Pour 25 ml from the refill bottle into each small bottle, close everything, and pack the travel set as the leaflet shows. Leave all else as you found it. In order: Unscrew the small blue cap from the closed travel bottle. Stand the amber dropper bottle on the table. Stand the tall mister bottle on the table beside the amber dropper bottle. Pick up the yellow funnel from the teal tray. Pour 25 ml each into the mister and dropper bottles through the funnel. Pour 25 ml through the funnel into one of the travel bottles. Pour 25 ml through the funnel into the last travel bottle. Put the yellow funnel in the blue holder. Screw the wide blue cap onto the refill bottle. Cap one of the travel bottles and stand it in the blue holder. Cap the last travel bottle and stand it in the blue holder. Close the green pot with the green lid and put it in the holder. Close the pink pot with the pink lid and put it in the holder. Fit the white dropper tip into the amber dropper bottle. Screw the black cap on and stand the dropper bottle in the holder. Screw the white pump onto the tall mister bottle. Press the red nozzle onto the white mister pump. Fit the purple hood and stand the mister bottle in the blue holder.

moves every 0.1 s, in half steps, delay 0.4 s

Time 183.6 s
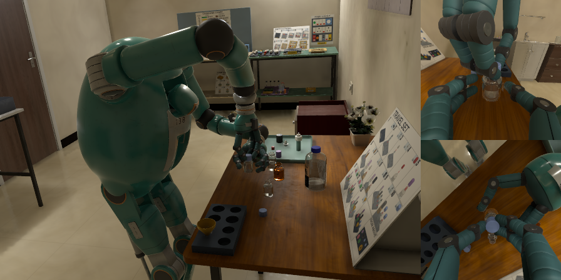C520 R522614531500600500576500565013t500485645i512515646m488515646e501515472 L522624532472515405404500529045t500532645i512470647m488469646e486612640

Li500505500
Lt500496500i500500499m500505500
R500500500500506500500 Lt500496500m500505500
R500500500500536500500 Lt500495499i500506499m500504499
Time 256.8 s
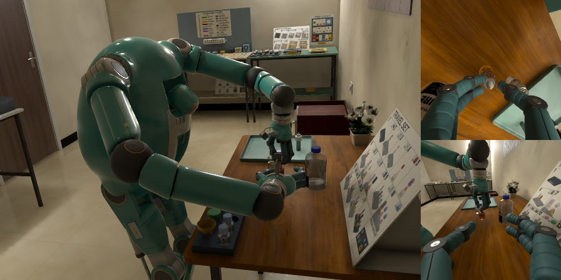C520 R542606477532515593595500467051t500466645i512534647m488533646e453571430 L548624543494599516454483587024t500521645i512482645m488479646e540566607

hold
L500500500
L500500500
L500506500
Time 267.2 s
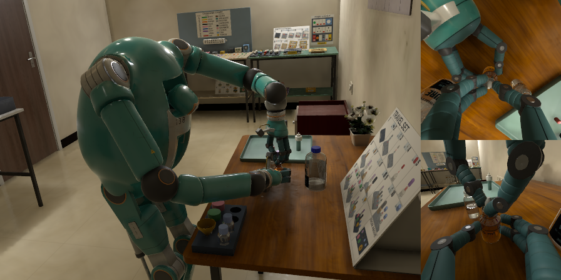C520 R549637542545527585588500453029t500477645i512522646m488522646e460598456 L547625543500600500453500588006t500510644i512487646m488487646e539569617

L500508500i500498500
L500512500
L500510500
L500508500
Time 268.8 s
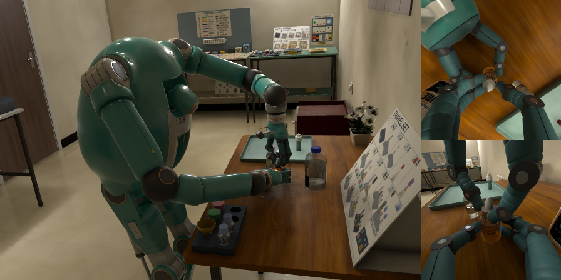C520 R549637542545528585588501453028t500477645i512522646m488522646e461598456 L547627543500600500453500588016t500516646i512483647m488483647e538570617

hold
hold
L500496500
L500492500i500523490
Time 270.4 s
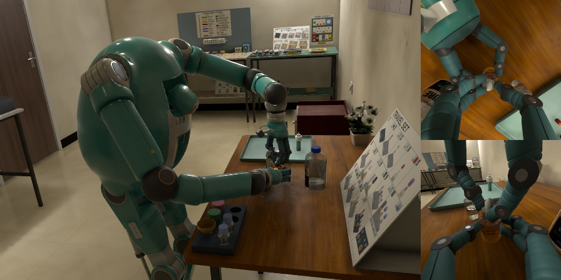C520 R549636542545527585589500453028t500477645i512522646m488522646e461598456 L547626543500600500453500588010t500513644i512485646m488486646e539570617

L500498502
L500496502
L500494502
L500492500
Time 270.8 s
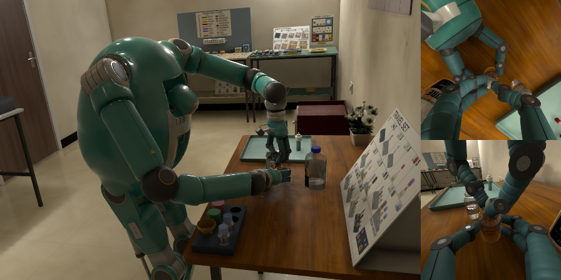C520 R549636542545527585589500454028t500477645i512522646m488522646e461598456 L547625543500600500453500588003t500507642i512488646m488488646e539569617

L500494500
hold
hold
L500492500
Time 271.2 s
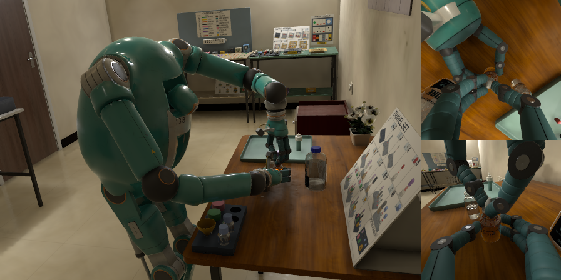C520 R549636543545527585589500454028t500477645i512522646m488522646e461598456 L547625543500600500453500588003t500508642i512487646m488487646e539569618

L500490500
hold
hold
hold
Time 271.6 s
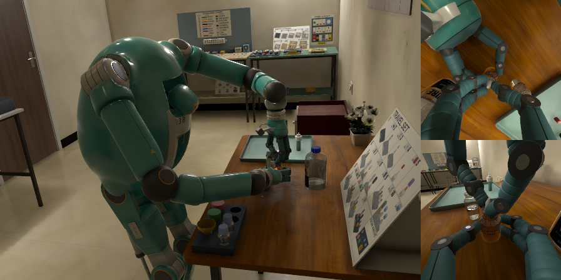C520 R549636543545527585589500454028t500477645i512522646m488522646e461598456 L547624543500600500453500588003t500508642i512487646m488487646e539569617

Rt500528488m500478492 Lt500485493i500518492m500517493
Lt500487494i500515493m500514494
hold
Lt500491496i500513494m500512495
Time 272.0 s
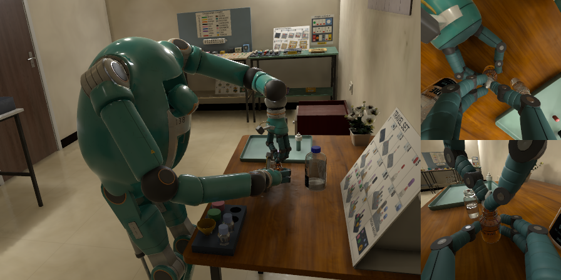C520 R549637542545527585588500453028t500477645i512522646m488522646e460598456 L547623543500600500453500588002t500506642i512487647m488488646e539568617

Lt500494497i500511495m500510496
Lt500495498i500509496m500508496
Lt500497499i500508497m500507497
Lt500497500i500507497m500506498
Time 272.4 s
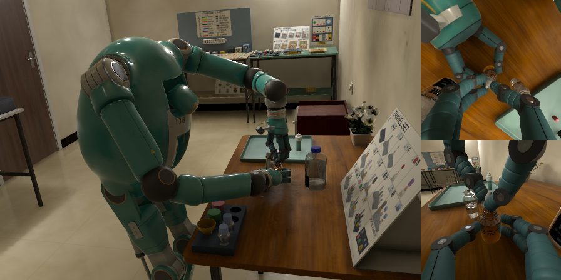C520 R549637542545528585588500453028t500477645i512522646m488522646e460598456 L547623543500600500453500588002t500506642i512487647m488488646e539568617

Lt500498500m500505498
Li500506497
L500494500t500498499i500505498m500504498
R500500500500500502500 L500482502
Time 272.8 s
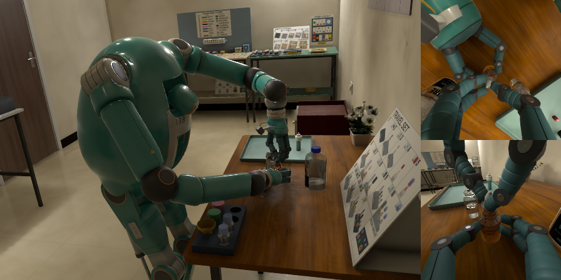C520 R549637542545528585588500453028t500477645i512522646m488522646e460598456 L547623543500600500453500588002t500507642i512487647m488488646e539568617

L505466507e509476509
L515454522t500497499i500506498
R500500500500500498500 L527454539
R500496500 L539464560
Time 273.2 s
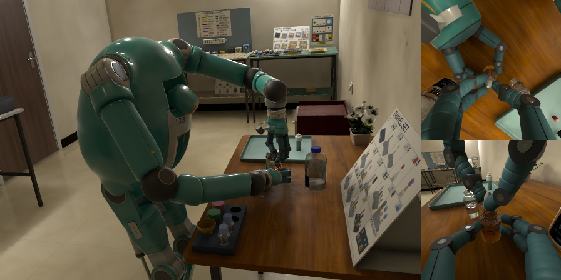C520 R549637542545528585588500453028t500477645i512522646m488522646e460598456 L547623543500600500453500588004t500509644i512487647m488488646e539568617

R502490504498498498500 L549472573
R505482505494496497500 L554480580m500504499
R509476509489492493500 L554486580
R514474514485488490500 L551494576
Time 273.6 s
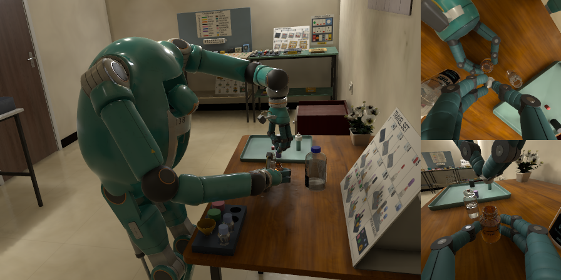C520 R549637542545528585588500453028t500477645i512522646m488522646e461598456 L550614548500600500453500588004t500509643i512487647m488488646e541563622

R518476518478484486500e554452494 L542500565
R521476522474480483500e562444497 L530506549
R521476524474480483500e561442503 L519506528
R517480524474484483500 L507504511
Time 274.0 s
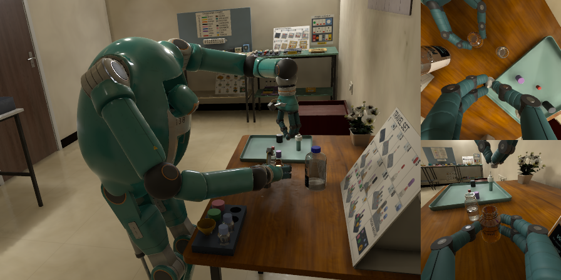C520 R550633543543530585590495456028t500477645i512522646m488522646e464594454 L562609565500600500453500588004t500509644i512487647m488489646e539558636

R513482521472486481500 L502500504
R506486517472490481500
R502490514476494483500
R499494508480498486500
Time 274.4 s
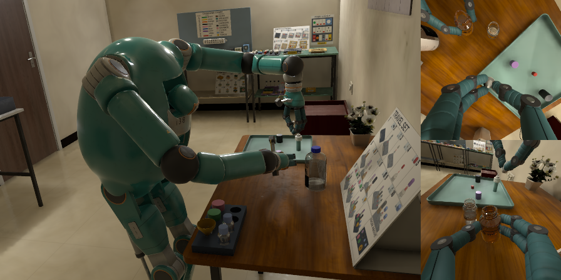C520 R553629547537540584593480469028t500477645i512522646m488522646e476583454 L568610575500600500453500588004t500509644i512487647m488489646e537556643

R489496511487496490500e521464504
R488494514489494489500e476546499
R496500502484500488500e458580499
R502498496478504483500
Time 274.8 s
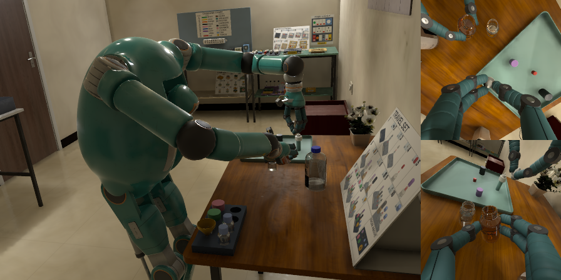C520 R555626552536552577590460485028t500477645i512522646m488522646e487568454 L569610576500600500453500588004t500509644i512487647m488489646e537556643

R498496504478502481500
R497496508480502482500
R497498504484502486500
R496498502489500489500
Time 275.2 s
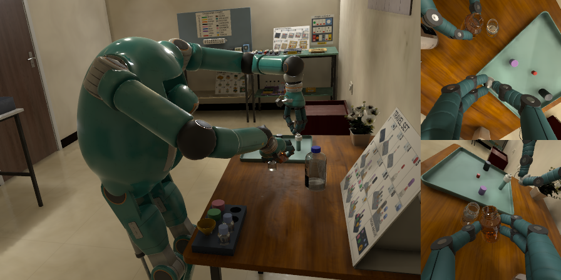C520 R554625553539557572587451491028t500477645i512522646m488522646e485572455 L569610576500600500453500588004t500509644i512487647m488489646e537556643

R498498502493500495500
hold
hold
hold
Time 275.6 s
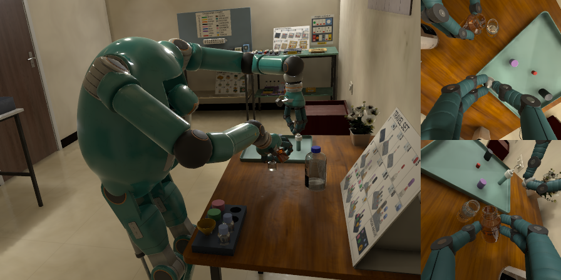C520 R553625554548562562580440498028t500477645i512522646m488522646e483577456 L569610576500600500453500588004t500509644i512487647m488489646e537556643

hold
hold
hold
hold
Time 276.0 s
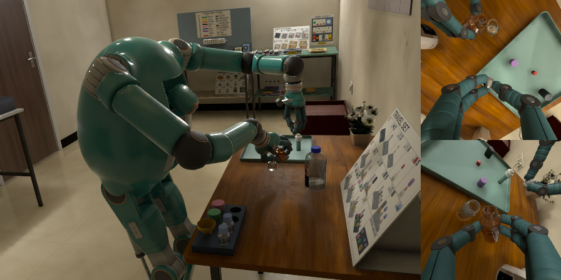C520 R553624554550563560578438500028t500477645i512522646m488522646e483577457 L569610576500600500453500588004t500509644i512487647m488489646e537556643

hold
hold
hold
hold
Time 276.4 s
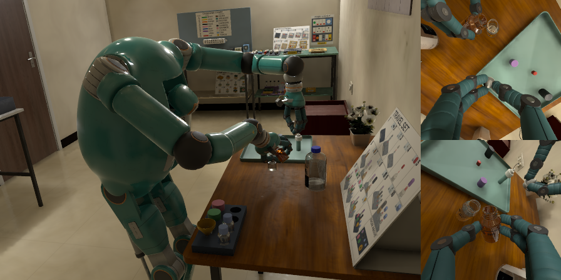C520 R553624554550563560578438500028t500477645i512522646m488522646e483577457 L569610576500600500453500588004t500509644i512487647m488489646e537556643

hold
hold
hold
hold
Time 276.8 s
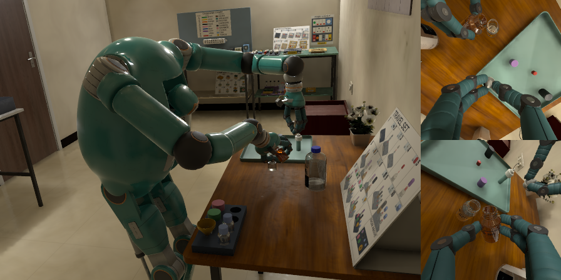C520 R553624554550563560578438500028t500477645i512522646m488522646e483577457 L569610576500600500453500588004t500509644i512487647m488489646e537556643

hold
R496500502498500496500
R494502503493500493500
R493504505491500493500
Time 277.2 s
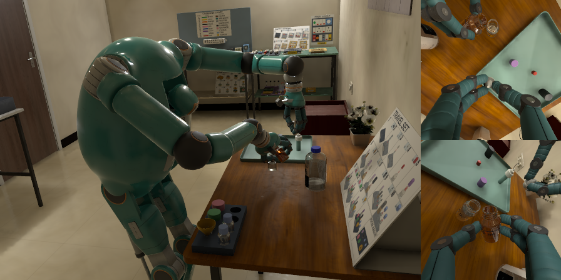C520 R553624554550563560578438500028t500477645i512522646m488522646e483577457 L569610576500600500453500588004t500509644i512487647m488489646e537556643

R495502505491500493500
R497502504489500491500
R498502502489500491500
R498500502489500491500
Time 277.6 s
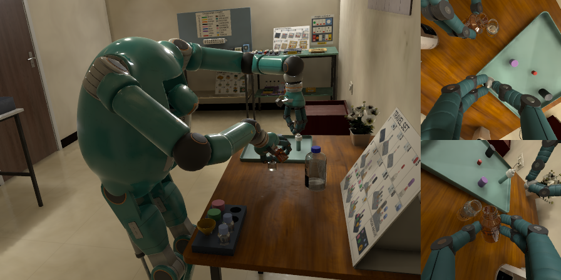C520 R552625555551563559577436501028t500477645i512522646m488522646e482579457 L569610576500600500453500588004t500509644i512487647m488489646e537556643

R498498502489500491500
R500498502489500491500
R500498500491500491500
R500496500491500493500
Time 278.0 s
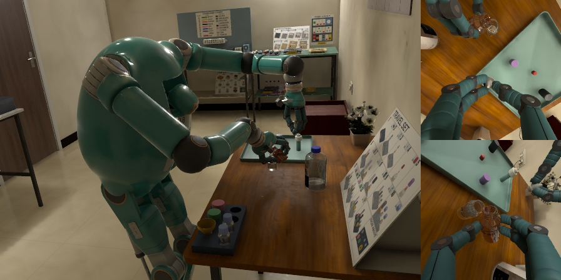C520 R552625555555564554573432507028t500477645i512522646m488522646e482581459 L569610576500600500453500588004t500509644i512487647m488489646e537556643

R500496500493500495500
R500498502495500495500
hold
hold
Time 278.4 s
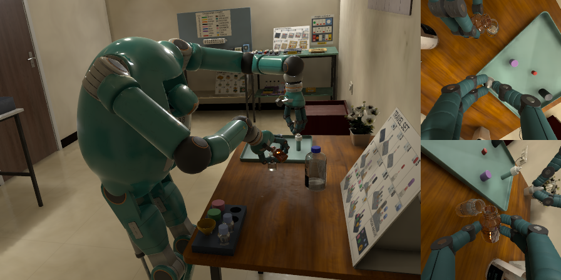C520 R552625555559564549568428512028t500477645i512522646m488522646e482582460 L569610576500600500453500588004t500509644i512487647m488489646e537556643

hold
hold
R500500498505500505500
R500502498509500509500
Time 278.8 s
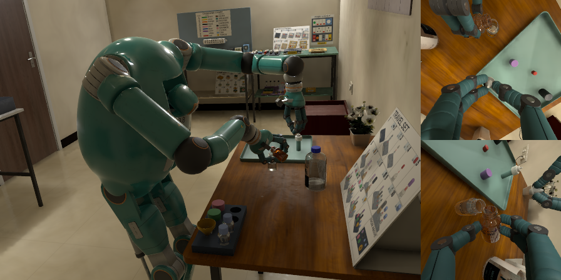C520 R552625555562564546565426515028t500477645i512522646m488522646e482583461 L569610576500600500453500588004t500509644i512487647m488489646e537556643

R502504500513500510500
R500504500513500510500
R500500498511500509500
R502500498509500507500
